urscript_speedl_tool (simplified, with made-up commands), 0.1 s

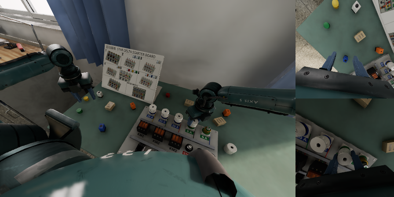R 233 488 292, 0 100 0, 95 0 31, 39. L -292 378 357, 2 100 1, 96 -2 27, 52. Base. Head 25 47. Camera 549, 0 73 68, 100 0 0

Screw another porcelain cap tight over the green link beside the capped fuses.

right: speedl(in_tool([0.000, 0.000, 0.000, -0.04, 0.01, 2.09]), a=5)
right: rq_move(254)
left: speedl(in_tool([0.000, 0.000, 0.000, 0.00, 0.00, 0.00]), a=5)
left: rq_move(134)
set_base([0.000, 0.000, 0.00])
set_head([0.00, 0.00])
